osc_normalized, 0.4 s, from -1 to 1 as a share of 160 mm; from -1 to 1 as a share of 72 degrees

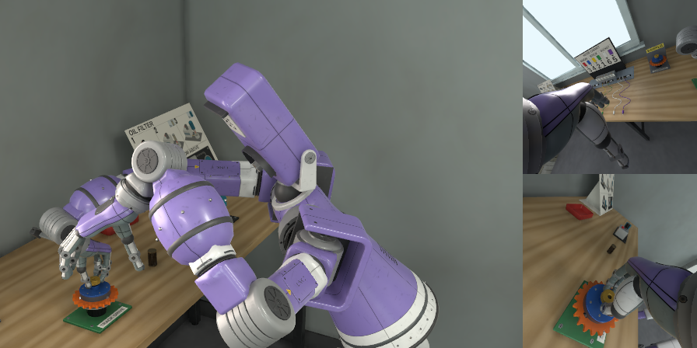R 577 -119 102, 0 0 -100, -53 -85 0, 21, tips 16 28 124, 24 64 126, 6 65 125, -10 43 56. L 464 308 378, 0 0 -100, -100 0 0, 96, tips 15 12 123, 21 -106 124, 4 -106 125, -13 -107 122. Base. Camera 267 1314 933, -7 -93 -36, -100 7 1

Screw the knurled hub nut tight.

[0.002, 0.001, -0.005, 0.005, 0.001, 0.090, 0.44, -0.004, -0.063, 0.006, 0.001, 0.052, 0.003, 0.000, 0.040, 0.004, 0.000, 0.000, 0.000, 0.000, 0.000, 0.000, 0.000, 0.000, 0.000, -1.00, 0.000, 0.000, 0.000, 0.000, 0.000, 0.000, 0.000, 0.000, 0.000, 0.000, 0.000, 0.000, 0.000, 0.000, 0.000]
